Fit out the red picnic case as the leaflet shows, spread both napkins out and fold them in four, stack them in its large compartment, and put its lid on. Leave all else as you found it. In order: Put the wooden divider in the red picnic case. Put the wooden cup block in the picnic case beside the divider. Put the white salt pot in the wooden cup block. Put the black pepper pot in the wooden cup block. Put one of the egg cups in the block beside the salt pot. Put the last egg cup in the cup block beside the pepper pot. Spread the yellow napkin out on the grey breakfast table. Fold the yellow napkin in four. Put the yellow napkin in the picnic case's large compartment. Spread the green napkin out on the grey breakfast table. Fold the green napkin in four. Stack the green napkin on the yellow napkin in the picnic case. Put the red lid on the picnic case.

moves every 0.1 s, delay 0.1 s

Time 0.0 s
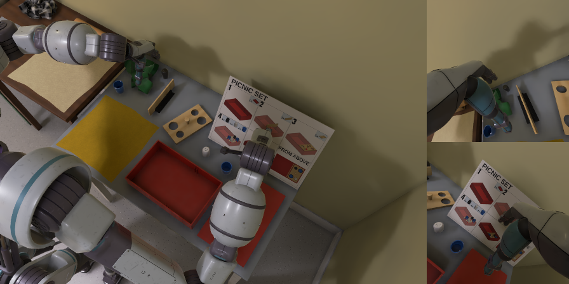C563 R537778371499600500540500592119t521486652i530630654m506630655e488776256 L435772463500600500461500408119t522514652i530370654m506370654e313740463

hold
R500497500 L500496500e502508496
R500489501e502488497 L501488500e504515490
R500479501501500500500e502477496 L501478500501500499500e506515484
R500471501501500499500e503470496 L501470501e507509480
R500467500501500499500e503469497 L500465500502500500500e509504479
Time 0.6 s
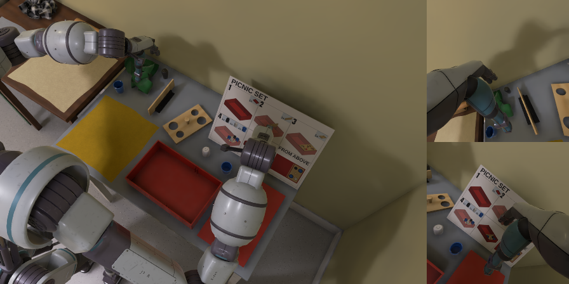C563 R537770372500600501540499592119t521486652i530630654m506630655e489769256 L435764463501600501461501408119t522514652i530370654m506370654e315744458

R500469500e502470498 L500468500e508499480
R501472500e501472498 L500473500501500500500e505493481
R500476500e500474498 L500476500e503490481
R500478500e499475497 L500478500e503490480
R500479499e499475497 L500480500e503491478
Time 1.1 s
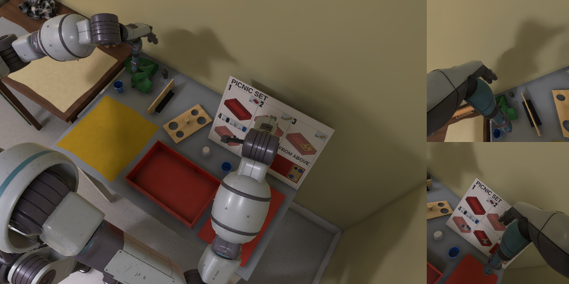C563 R537756372500600502540498592119t521486652i530630654m506630655e490754255 L435749463501600502461502408119t522514652i530370654m506370654e318741448

R500482499e499475496 L500483499e503493475
R500489499e497477495 L500490499e502497471
R499499499499500501500e497484495 L500502499499500501500e504508471
R499505499498500501500 L500508499e505512480
hold
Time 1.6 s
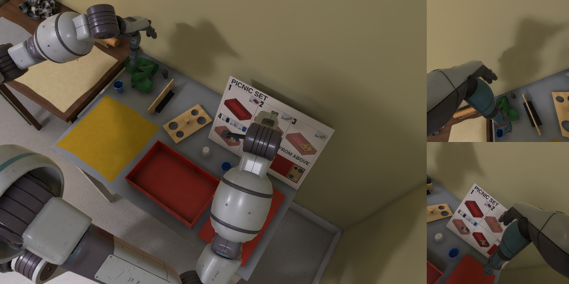C563 R537752371499600500540500592119t521486652i530630654m506630655e489745253 L435746462500600500461500408119t522514652i530370654m506370654e320742436

R501500501 L501501501500500500500
hold
hold
hold
B498496497
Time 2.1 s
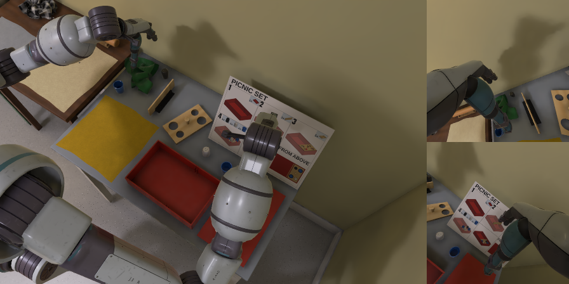C563 R537752371499600500540501592119t521486652i530630654m506630655e489745253 L435747463500600500461500408119t522514652i530370654m506370654e320743436

L500498500 B494489493
B490481487
B486475483
B483470479
B480466477
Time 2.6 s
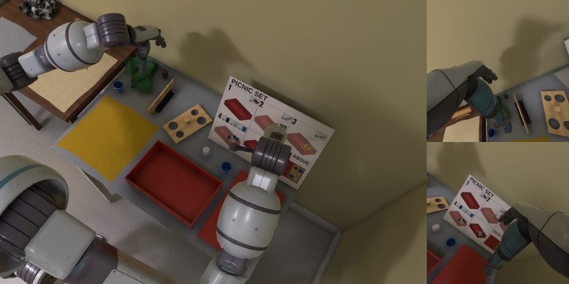C563 R546752355499600500544501590119t521486652i530630654m506630655e493745238 L448747450500600500456500410119t522514652i530370654m506370654e332743428

B479464475
B479464475
B480466476
B482469479
B485473482
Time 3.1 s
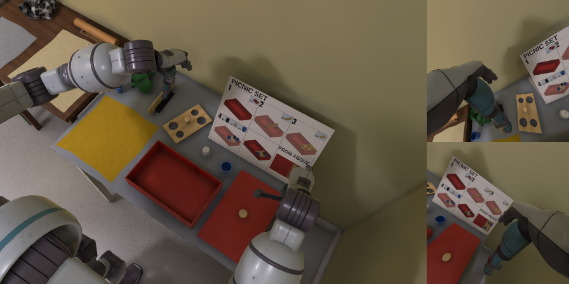C563 R561752321499600500551500586119t521486652i530630654m506630655e497745210 L471747424500600500449500414119t522514652i530370654m506370654e354743413

B488479485
B492486490
hold
hold
hold
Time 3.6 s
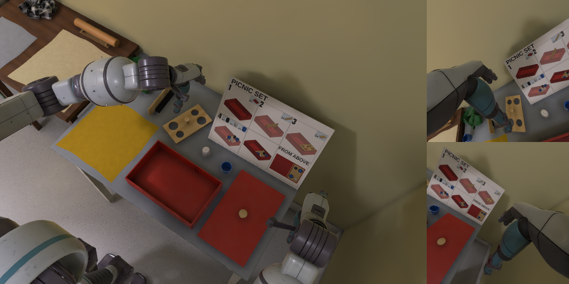C563 R565752309499600500554500584119t521486652i530630654m506630655e499745200 L479746415500600500447500415119t522514652i530370654m506370654e361742407

hold
hold
hold
hold
hold
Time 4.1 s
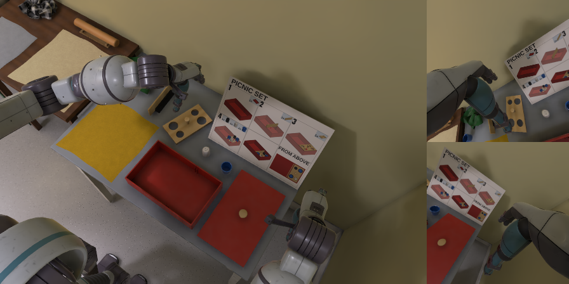C563 R565752309499600500554500584119t521486652i530630654m506630655e499745200 L478747415500600500447500415119t522514652i530370654m506370654e361743407

hold
L496505505500504500500t500499500i500501500m500501500
L493510508500509500500t500496501i500504501m500505500
L488517514500515500500t500492501i500508501m500508500
L485520517500518500500t500490501i500510501m500511500
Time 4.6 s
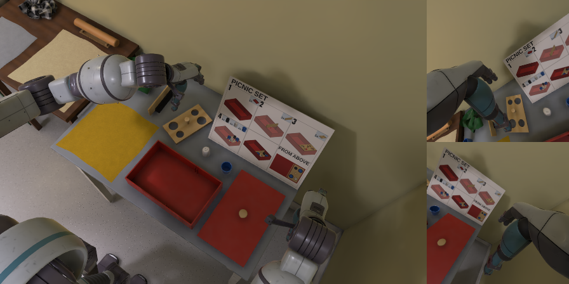C563 R565752309499600500554500584119t521486652i530630654m506630655e499745200 L476750418500600500438500422115t522510653i530375655m506374654e355744408

L483523520499520500500t500489500i500510500m500511500
L484523519499520499500t500489500i500510500m500511500
L484523520500520499500t499489500i500510500m500511500
L484524519500520500500t499489500i500511500m500511500
L484523520499520500500t500489500i500511500m500511500
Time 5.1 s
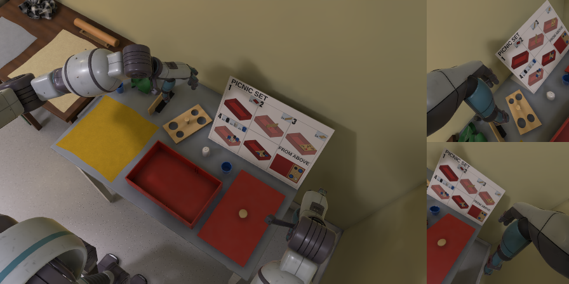C563 R565752309499600500554500584119t521486652i530630654m506630655e499745200 L468762428499600501415500448080t521492653i530392655m506392654e337745411

L484522520499520499500t500489500i500511500m500511500
L484523520499520499500t500490500i500510500m500511500
L484524519500520500500t500490500i500511500m500511500
L484523520500520500500t500491500i500511500m500511500
L484523519500520500500t500491500i500511500m500511500
